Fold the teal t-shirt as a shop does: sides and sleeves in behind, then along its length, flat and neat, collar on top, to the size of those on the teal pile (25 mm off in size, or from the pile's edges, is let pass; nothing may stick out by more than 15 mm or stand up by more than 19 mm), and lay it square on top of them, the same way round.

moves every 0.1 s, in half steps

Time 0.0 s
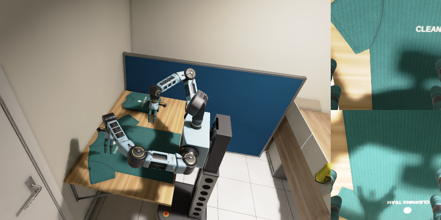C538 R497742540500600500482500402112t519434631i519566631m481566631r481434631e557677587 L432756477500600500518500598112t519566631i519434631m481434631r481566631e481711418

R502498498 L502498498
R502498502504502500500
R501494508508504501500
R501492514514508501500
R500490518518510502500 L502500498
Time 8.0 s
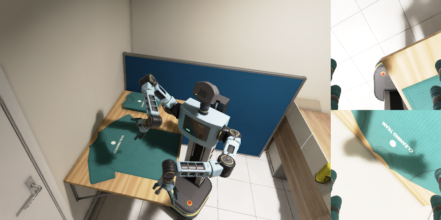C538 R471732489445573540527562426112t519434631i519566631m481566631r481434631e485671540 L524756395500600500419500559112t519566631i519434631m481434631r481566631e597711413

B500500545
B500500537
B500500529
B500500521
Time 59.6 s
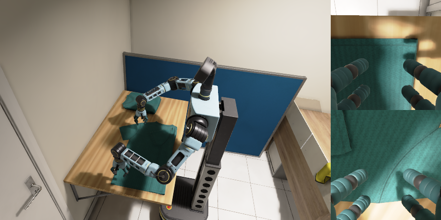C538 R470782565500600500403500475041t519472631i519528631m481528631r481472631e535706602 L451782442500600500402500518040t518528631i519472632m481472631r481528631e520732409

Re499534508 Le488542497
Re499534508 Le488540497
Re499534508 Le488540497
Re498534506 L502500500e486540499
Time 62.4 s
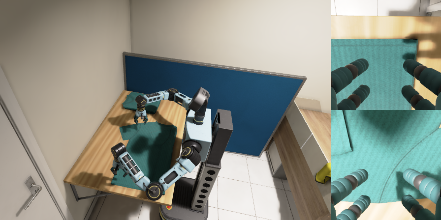C538 R470782564500600500403500475041t519472631i519528631m481528631r481472631e534737607 L451782442500600500402500518040t518528631i519472632m481472631r481528631e507757398

R478506498500496500500 L494512501e494492499
R464510497500494500500 L488518503e494490499
R454514496500494502500 L484522503e492488499
R448516496500494502500 L482526502e492488501
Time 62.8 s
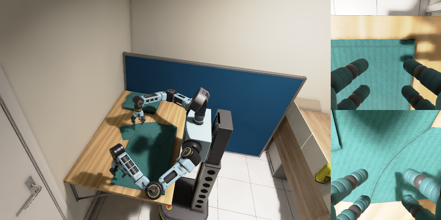C538 R464784564500600499404500472041t519472631i519528631m481528631r481472631e530737604 L448786442500600500402500518040t518528631i519472632m481472631r481528631e506755398

R444522495500492502500 L482528502e492486501
R442526495500492502500 L482532502e492484499
R440530495500490502500 L482534502e492486501
R438534497500490502500 L484536503e494496505
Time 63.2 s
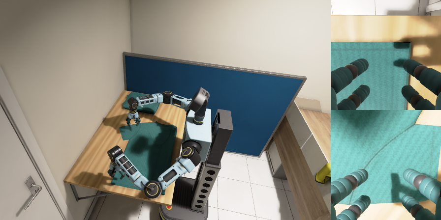C538 R453789563500600499406500467041t519472631i519528631m481528631r481472631e524738597 L445791443500600500402500518040t518528631i519472632m481472631r481528631e505753398

R440538497502490502500 L486536503e495502508
R444540497502490502500 L488538503
R448540496502490504500 L490538503
R452540496500492504500 L492536501
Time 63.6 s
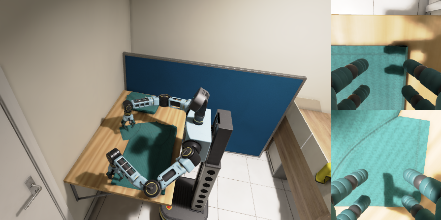C538 R443796562500600499408500461041t519472631i519528631m481528631r481472631e517739588 L442798443500600500402500518040t518528631i519472632m481472631r481528631e504754399

R456540496500492504500 L494536501
R462542499 L496534502
R468540499 L498530502
R474536500 L500526502
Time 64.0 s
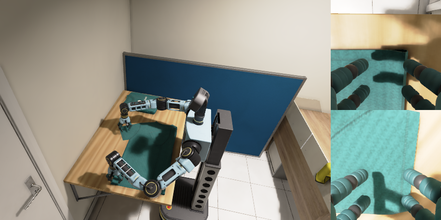C538 R436803562499600499409499459041t519472631i519528631m481528631r481472631e513741578 L441804443500600500402500518040t518528631i519472632m481472631r481528631e504755400

R480530498 L500520502
R490520499 L502512500
hold
hold
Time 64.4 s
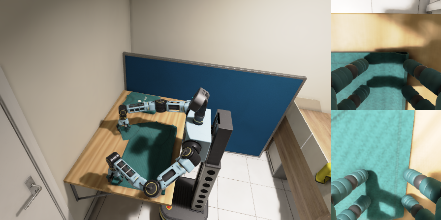C538 R434806562499600499409498459041t519472631i519528631m481528631r481472631e511742572 L441806443500600500402500518040t518528631i519472632m481472631r481528631e505756401

hold
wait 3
R506498501
hold
hold
